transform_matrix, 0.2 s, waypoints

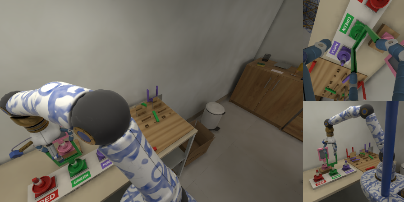R 460 243 1122, 2 0 -100, 100 -1 2, 92, tips 0 -53 146, 46 27 146, -47 27 146. Base. Camera 7 101 1619, 62 -45 -64, -59 -81 0
matrix: 0.013 1.000 0.017 0.460 1.000 -0.014 0.002 0.243 0.003 0.017 -1.000 1.122; gripper: 0.092; thumb: 0.000 -0.053 0.146; index: 0.046 0.027 0.146; middle: -0.047 0.027 0.146
base: 0.000 0.000 0.000

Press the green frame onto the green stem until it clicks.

matrix: 0.013 1.000 0.005 0.460 1.000 -0.013 0.003 0.244 0.003 0.005 -1.000 1.108; gripper: 0.091; thumb: 0.000 -0.054 0.146
